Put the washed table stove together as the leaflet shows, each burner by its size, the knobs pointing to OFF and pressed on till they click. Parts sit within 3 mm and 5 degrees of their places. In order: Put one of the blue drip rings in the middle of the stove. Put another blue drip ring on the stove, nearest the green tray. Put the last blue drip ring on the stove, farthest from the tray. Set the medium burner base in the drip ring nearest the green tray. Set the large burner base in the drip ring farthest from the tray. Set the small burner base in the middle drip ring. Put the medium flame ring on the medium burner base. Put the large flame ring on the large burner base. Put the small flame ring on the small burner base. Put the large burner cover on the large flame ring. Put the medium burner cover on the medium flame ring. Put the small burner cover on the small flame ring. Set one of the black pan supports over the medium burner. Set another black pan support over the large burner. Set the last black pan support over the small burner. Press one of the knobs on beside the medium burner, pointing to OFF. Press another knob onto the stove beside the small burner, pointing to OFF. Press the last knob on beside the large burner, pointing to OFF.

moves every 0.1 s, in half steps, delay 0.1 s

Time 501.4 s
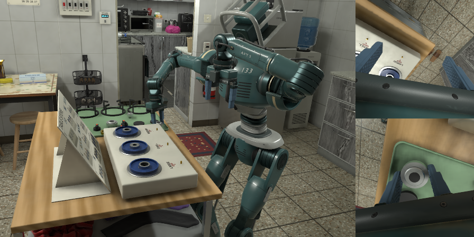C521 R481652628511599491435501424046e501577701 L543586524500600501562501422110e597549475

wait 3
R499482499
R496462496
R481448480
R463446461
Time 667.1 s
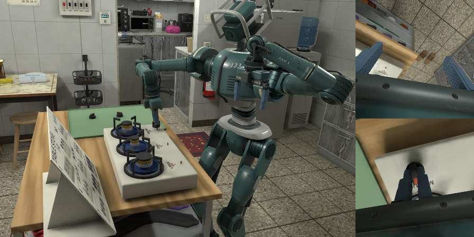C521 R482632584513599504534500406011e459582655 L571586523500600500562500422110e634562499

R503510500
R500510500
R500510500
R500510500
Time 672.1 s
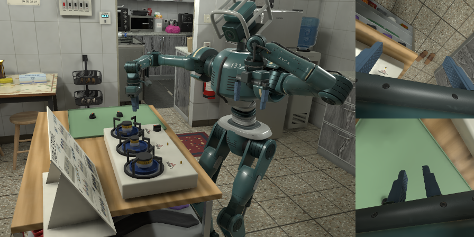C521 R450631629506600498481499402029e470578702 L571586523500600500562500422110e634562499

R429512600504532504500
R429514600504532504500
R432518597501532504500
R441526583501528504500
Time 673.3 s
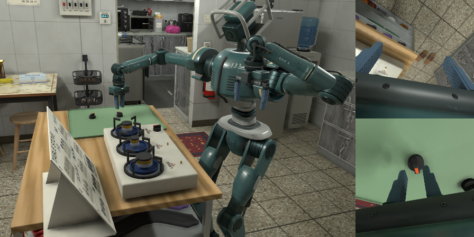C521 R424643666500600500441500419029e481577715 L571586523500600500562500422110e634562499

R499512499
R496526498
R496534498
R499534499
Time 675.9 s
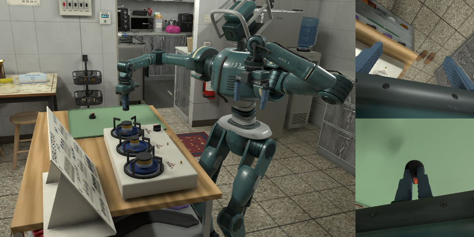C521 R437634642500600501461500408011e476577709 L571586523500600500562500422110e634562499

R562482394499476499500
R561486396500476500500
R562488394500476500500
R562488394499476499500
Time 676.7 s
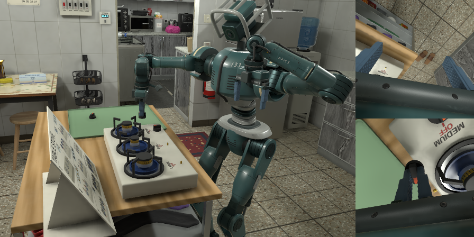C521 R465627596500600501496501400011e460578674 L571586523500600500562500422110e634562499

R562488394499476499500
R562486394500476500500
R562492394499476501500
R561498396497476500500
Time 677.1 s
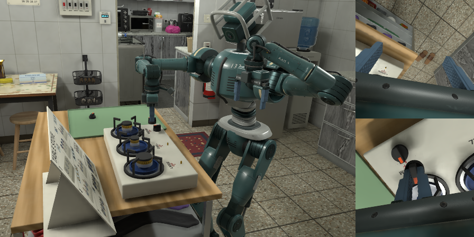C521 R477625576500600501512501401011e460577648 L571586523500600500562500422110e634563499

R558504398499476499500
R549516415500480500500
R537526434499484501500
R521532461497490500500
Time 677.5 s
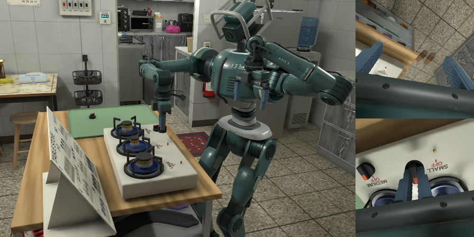C521 R491627553500600501530501405011e467577626 L571586523500600500562500422110e634563499

R509530483497494500500
R503520494
R500508500
hold
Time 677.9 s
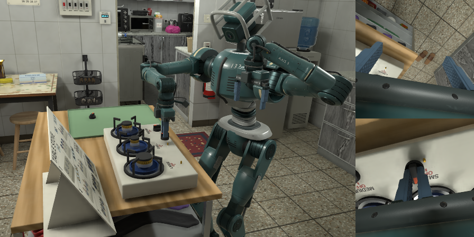C521 R493632549500600500534500406011e470580621 L571586523500600500562500422110e634563499

hold
R500500500
R503500497
R504500493
R506500492
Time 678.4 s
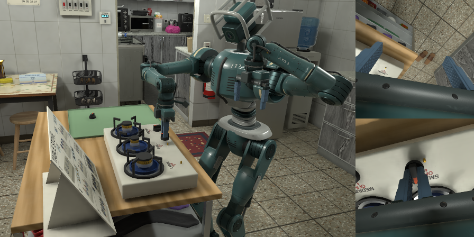C521 R493632549500600500534500406011e470580621 L571586523500600500562500422110e634563499

R506500492
R506500492
R506500492
R506500492
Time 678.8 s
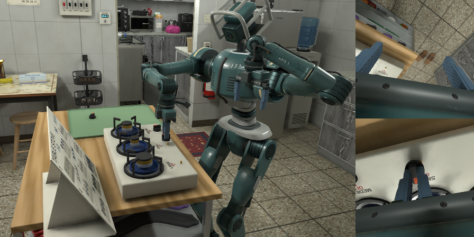C521 R494632547500600500534500406011e471580619 L571586523500600500562500422110e634563499

R506502492
R506502492
R506504492
R504506496
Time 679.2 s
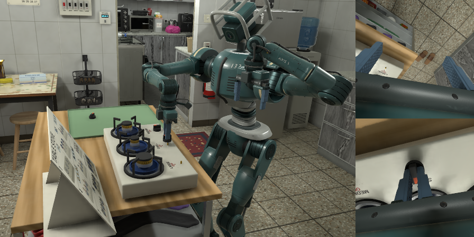C521 R495632545500600500534500406011e472580617 L571586523500600500562500422110e634563499

R501508499
R500510500
R500510500
R500510500
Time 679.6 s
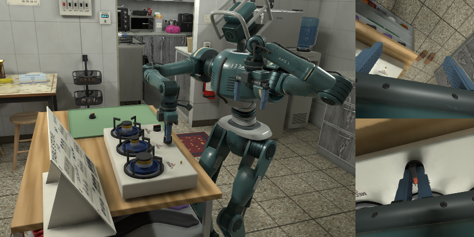C521 R496634545500600500534500406011e472581616 L571586523500600500562500422110e634563499

R500508500
R500506500
hold
hold
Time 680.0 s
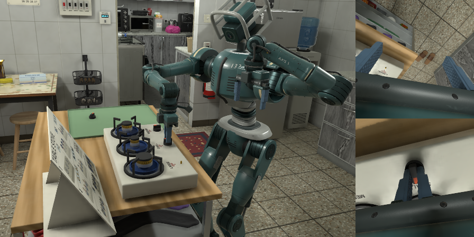C521 R496636545500600500534500406011e472582617 L571586523500600500562500422110e634563499

hold
R500506500
R500514500
R500518500
R500520500
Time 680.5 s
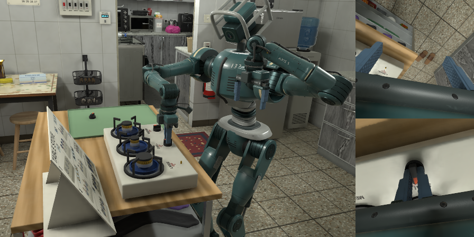C521 R496637545500600500534500406011e472582617 L571586523500600500562500422110e634563499

R500522500
hold
hold
R499514501
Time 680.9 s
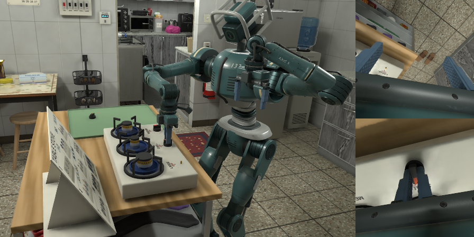C521 R496637545500600499534499406011e473582617 L571586523500600500562500422110e634563499

R499508501
R500500500
R500496500
R500494500
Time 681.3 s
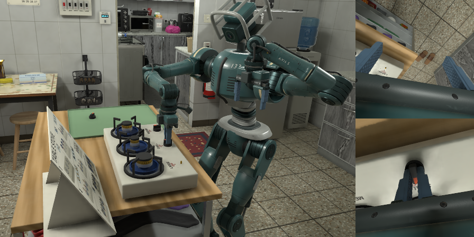C521 R496637545500600499534500406011e472582617 L571586523500600500562500422110e634563499

hold
hold
R500500500500500500500
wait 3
R500498500500500500518
R500494500
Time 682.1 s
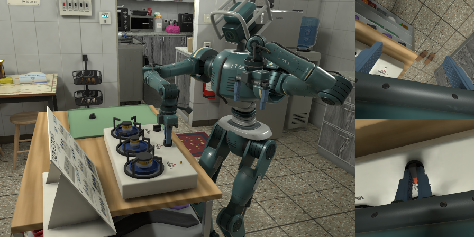C521 R496637545500600499534499406011e472582617 L571586523500600500562500422110e634563499

R500494500
hold
R500500500
hold
R500498500
R500496500
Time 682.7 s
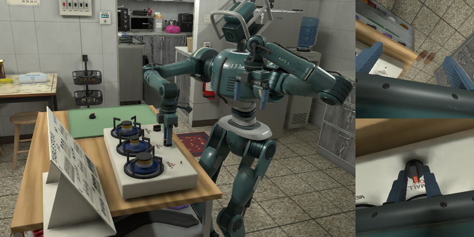C521 R496636545500600499534500406029e472582617 L571586523500600500562500422110e634563499

hold
hold
hold
R497482506501508499500
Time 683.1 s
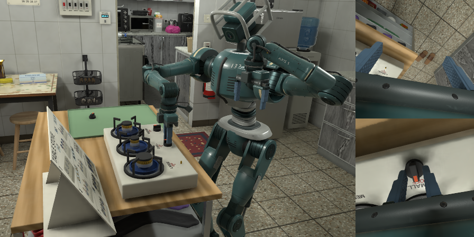C521 R496635545500600499534500406029e472582617 L571586523500600500562500422110e634563499

R494464514500518497500
R483462541502534496500
R473472570502550493500
R464484590502560490500
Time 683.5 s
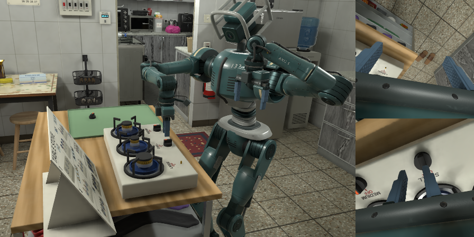C521 R493629551502600500516500401029e470579621 L571586523500600500562500422110e634563499

R459492599500568489505
R456498602499570487500
R453502602497570489507
R449504598496570490500
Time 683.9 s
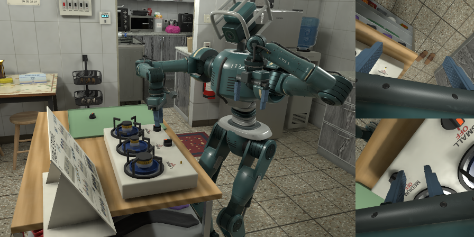C521 R484627572510599495466499406036e461581644 L571586523500600500562500422110e634563499

R442504596496572490503
R435504589495570491500
R430506586493570493503
R423508581492570494500
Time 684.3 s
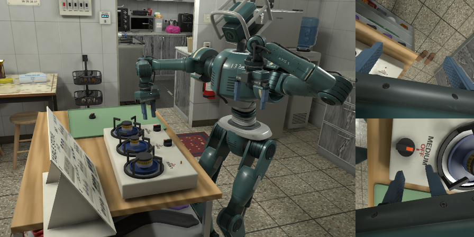C521 R471628592512598485423499436042e460582672 L571586523500600500562500422110e634563499

R417508578492572494503
R415508576490570495500
R409508573490570498503
R408510568490570501500
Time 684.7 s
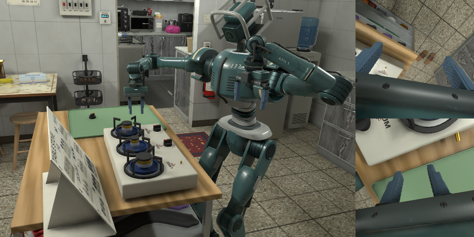C521 R453630609504596472401500485048e467582695 L571586523500600500562500422110e634563499

R405508568489570503500
R402508568489570503500
R399510568490570504500
R398510567490570507500
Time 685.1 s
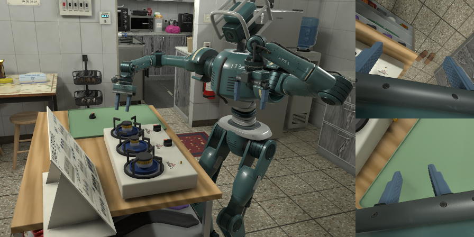C521 R431632624487593467407500538048e475580708 L571586523500600500562500422110e634563499

R399510565491570508500
R398510567493572510500
R399510568494570511500
R399514571495570510500
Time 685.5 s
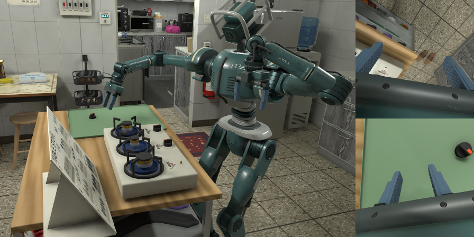C521 R409634639465590473439500579048e477579711 L571586523500600500562500422110e634563499

R402518568497570511500e482502481
R416524560497562511500e481508474
R432526548500552511500e480510473 L500500500
R458536531501538507500e484516474
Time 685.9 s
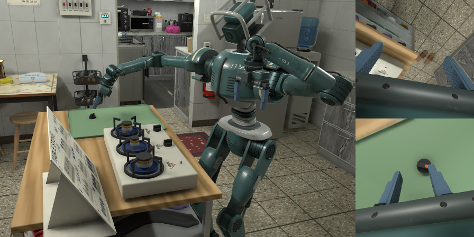C521 R390638653450586491483500599048e475581707 L571586523500600500562500422110e634563499

R477532514500524506500e489512483
R494522506
hold
R501500499
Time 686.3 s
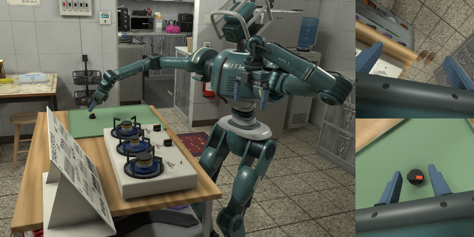C521 R385643656447585499498500600048e472583704 L571586523500600500562500422110e634563499

hold
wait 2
R502510496501506499500
R500520492501512499500
R499528493500510500500
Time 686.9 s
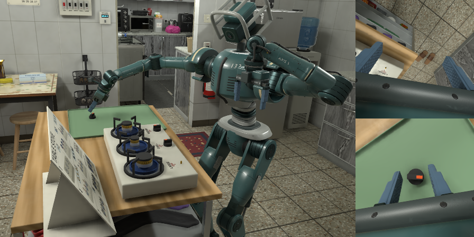C521 R386644656447585500500500600048e472583703 L571586523500600500562500422110e634563499

R500534497
R501534499500502500500
R501530501
R500516500
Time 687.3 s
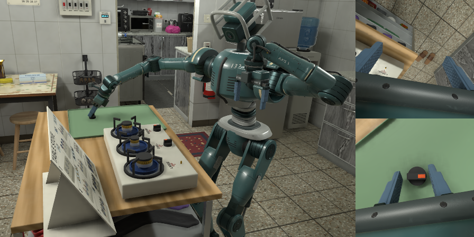C521 R386651655448585503505500600048e470586700 L571586523500600500562500422110e634563499

R500506500
hold
R500500500500500500478
hold
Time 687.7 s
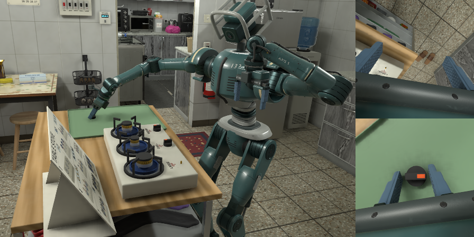C521 R386653655447585503505500600048e470586700 L571586523500600500562500422110e634563499

hold
hold
hold
hold
R501480499500496500500
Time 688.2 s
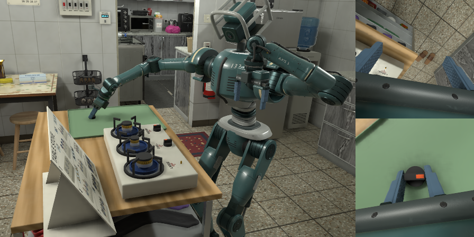C521 R386653655447585503505500600035e470586700 L571586523500600500562500422110e634563499

R504458493500492500500
R515436478500482500500
R528426463500474500500
R545428440500468500500
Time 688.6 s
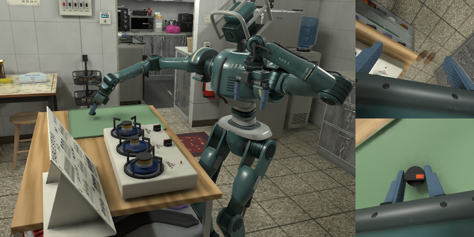C521 R387645653447585499498500600035e471584702 L571586523500600500562500422110e634563499

R560434421500464500500
R569444410500462500500
R573456406500462497500
R576464400500460497500
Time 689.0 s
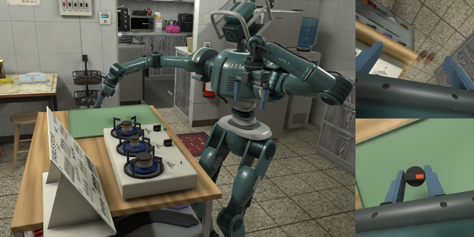C521 R399631637449585486472499596035e473581705 L571586523500600500562500422110e634563499

R578472402500462500500e485496478
R579476400500462500500e481492471
R578478402499462499500e480496467
R578482402499462499500
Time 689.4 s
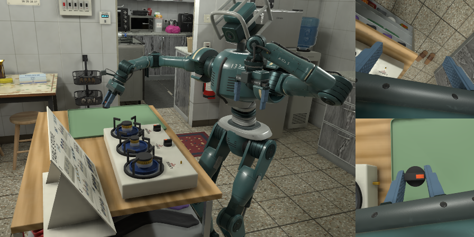C521 R416624615455585472446499584035e470580701 L571586523500600500562500422110e634563499

R580482399500460500500
R580484399500462500500
R582486400499462499500
R582488400499462499500
